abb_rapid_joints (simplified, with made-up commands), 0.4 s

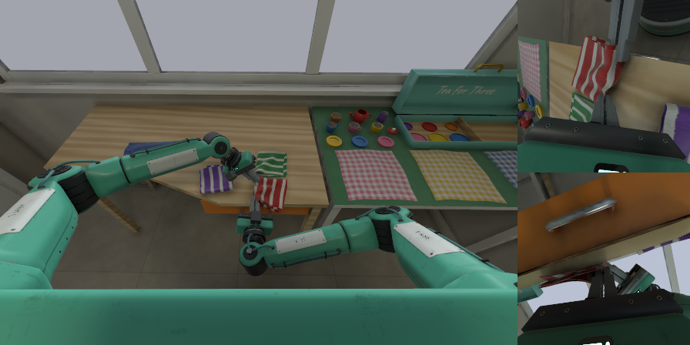R joints 44 16 -106 104 -40 -97 -68, 497 14 762, 99 0 -16, 2 99 15, 3. L joints 61 30 -82 89 89 -55 -131, 583 11 771, -4 -58 -81, -1 81 -58, 2. Torso joints 611. Base. Head 0 52. Camera 130 0 1394, 61 0 -79, 0 -100 0
T_ROB_R: MoveAbsJ [44.3,16.2,-105.7,103.9,-39.8,-97.4,-67.8], v10, fine, tool0;
T_ROB_R: g_MoveTo 3.5;
T_ROB_L: MoveAbsJ [60.8,30.2,-82.1,89.0,89.2,-54.6,-131.1], v10, fine, tool0;
T_ROB_L: g_MoveTo 2.4;
Set_torso [610.7];
Set_base [0.0,0.0,0.0];
Set_head [-0.1,52.0];

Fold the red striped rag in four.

T_ROB_R: MoveAbsJ [44.3,16.4,-105.6,104.1,-39.7,-97.4,-67.9], v10, fine, tool0;
T_ROB_R: g_MoveTo 13.3;
T_ROB_L: g_MoveTo 5.0;
Set_base [0.1,0.0,0.0];
